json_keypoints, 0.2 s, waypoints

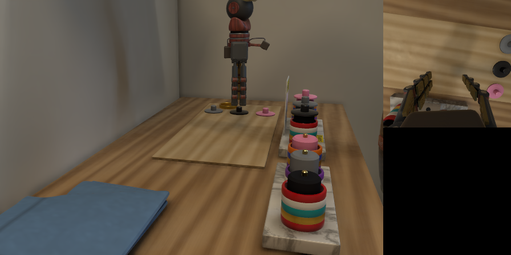R 584 -234 113, -1 1 -100, 8 -100 -1, 84. Base. Camera 505 1030 372, 17 -95 -27, -98 -18 -1
{"arm": {"points": [584.5, -235.7, 233.3, 579.3, -182.6, 114.0, 587.9, -286.2, 112.8]}, "base": [0.0, 0.0, 0.000]}

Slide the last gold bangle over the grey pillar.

{"arm": {"points": [598.6, -298.4, 223.1, 593.0, -246.5, 103.2, 603.9, -349.9, 103.0]}, "base": [0.0, -0.1, 0.000]}
